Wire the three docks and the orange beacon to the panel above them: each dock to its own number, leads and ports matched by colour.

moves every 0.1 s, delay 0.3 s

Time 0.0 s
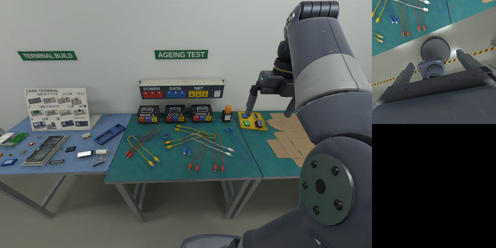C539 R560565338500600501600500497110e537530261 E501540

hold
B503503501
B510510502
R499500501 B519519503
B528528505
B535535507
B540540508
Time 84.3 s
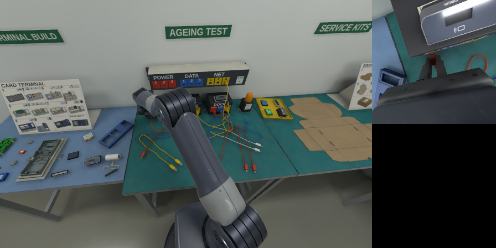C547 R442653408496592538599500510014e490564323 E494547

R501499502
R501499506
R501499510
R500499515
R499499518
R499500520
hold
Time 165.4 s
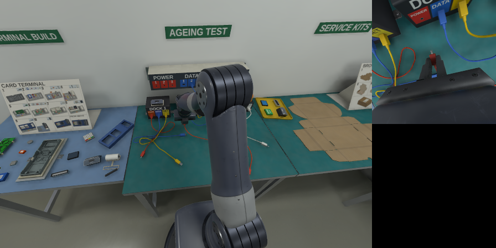C547 R494652396497594534600500509014e516544314 E494547

R500499504
hold
hold
hold
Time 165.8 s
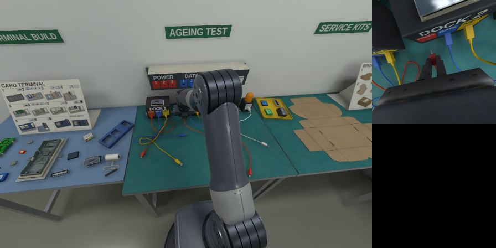C547 R493653405497594535599500510014e515549320 E494547

hold
hold
R502499499
hold
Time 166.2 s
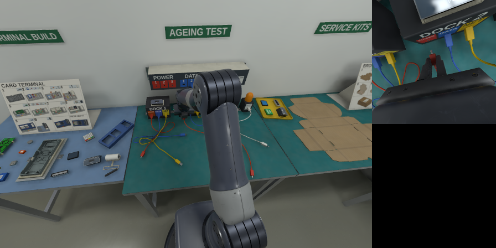C547 R493653406497594535599500510014e515549321 E494547

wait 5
R500500505501500501500
R499501510502499501500
R499500512
R499499512
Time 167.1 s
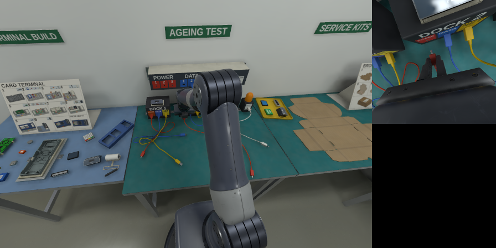C547 R493653406497594535599500510014e515549320 E494547

R500499510
R500500508
R499499510
R499499514
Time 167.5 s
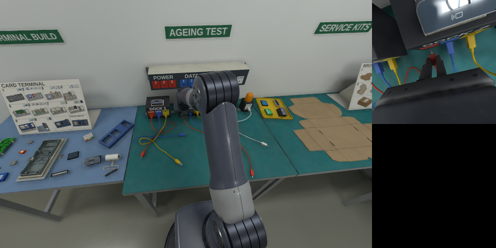C547 R492654411496593536599500511014e515552323 E494547

R498499519
R499500519
R499501516
R499501515
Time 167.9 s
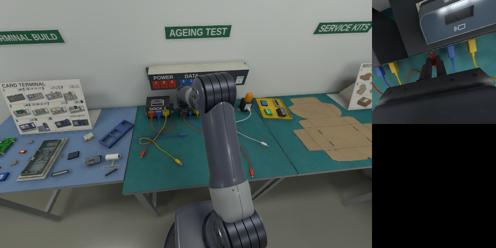C547 R492654414496594535599500511014e515554326 E494547

R500501510
R500501505
R500500503
hold
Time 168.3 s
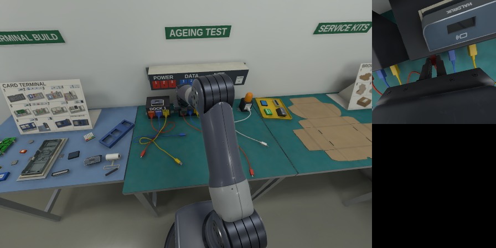C547 R492653416496594533599500511014e514555328 E494547

R501500504
hold
R501500504502500500510
R500500504502500500505
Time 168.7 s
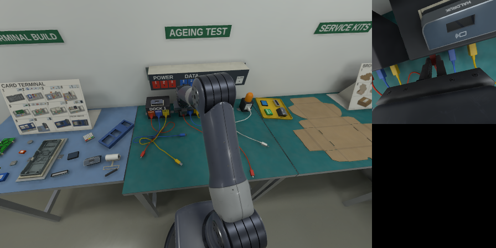C547 R492654415496594535599500511014e515554326 E494547

R501500501501500500510
R501493494
R502486486
R503481474
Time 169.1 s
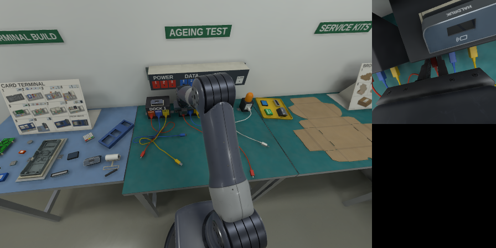C547 R492654415496593536599500511019e515554326 E494547

R504480463500501500500
R505485452499506500500
R505493446499511500500
R505499444500516500500
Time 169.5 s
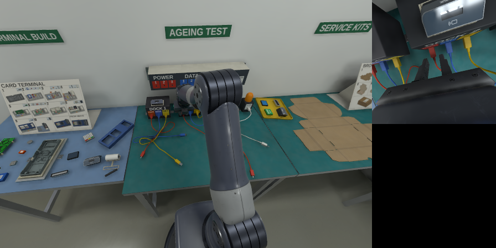C547 R493648408496593537599500511029e516549320 E494547

R505502445500520500500
R504504450499524500500
R502504459499528500500
R499502473499530500500
